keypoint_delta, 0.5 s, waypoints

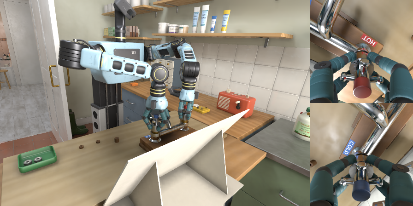R 19 330 641, 0 100 0, 94 0 -34, 19, tips 19 -17 130, 19 18 130, -19 18 130, -19 -18 130. L 160 327 753, 0 100 0, 34 0 94, 20, tips 19 19 130, 19 -18 130, -19 -17 130, -19 18 130. Base. Camera 446, 2 34 94, 100 -5 0

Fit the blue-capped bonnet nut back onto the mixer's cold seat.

R500499500513500496485500506t498515494i502476488m502473486r502524488 L502504501494500486504500513t499483493i503526488m503526487r503474487 B500500500
